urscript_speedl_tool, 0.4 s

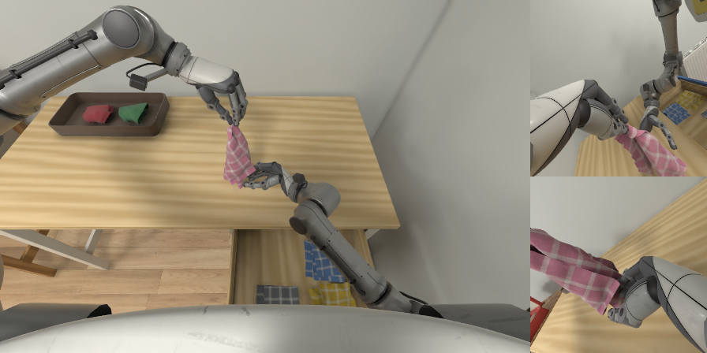R -49 572 378, -96 27 1, 7 21 97, 30, tips 15 27 134, 25 73 136, 7 74 135, -11 74 132. L -74 363 409, 27 96 -4, -95 28 13, 0, tips 17 -42 135, 26 -56 136, 7 -55 137, -11 -51 131. Base. Head 0 56. Camera 1522, 0 83 56, 100 0 0

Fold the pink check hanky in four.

speedl(in_tool([0.003, 0.016, 0.005, -0.02, 0.00, -0.04]), a=5) # right
rq_move(182) # right
set_thumb([0.000, 0.000, 0.000]) # right
set_index([0.000, 0.000, 0.000]) # right
set_middle([0.000, 0.000, 0.000]) # right
set_ring([0.000, 0.000, 0.000]) # right
speedl(in_tool([0.022, -0.003, 0.001, 0.00, 0.00, 0.00]), a=5) # left
rq_move(255) # left
set_thumb([0.000, 0.000, 0.000]) # left
set_index([0.000, 0.000, 0.000]) # left
set_middle([0.000, 0.000, 0.000]) # left
set_ring([0.000, 0.000, 0.000]) # left
set_base([0.000, 0.000, 0.000])
set_head([0.00, 0.00])
